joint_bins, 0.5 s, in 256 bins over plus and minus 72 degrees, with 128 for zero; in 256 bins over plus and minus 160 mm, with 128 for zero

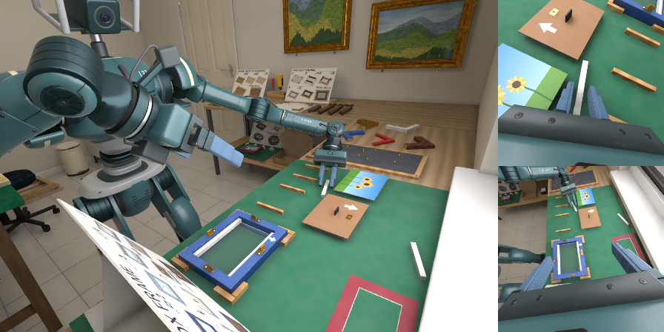R joints 82 38 -60 78 -66 80 -53, 548 -105 342, 3 74 -67, 100 2 7, 110. L joints 48 46 -41 34 -73 84 -105, 527 421 29, 18 -69 -71, -97 -25 0, 27. Torso joints 383. Base. Camera 857 -357 496, -60 68 -42, 77 63 -9

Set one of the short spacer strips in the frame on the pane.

128 128 128 128 128 128 128 255 128 128 128 127 128 128 128 3 128 128 128 128
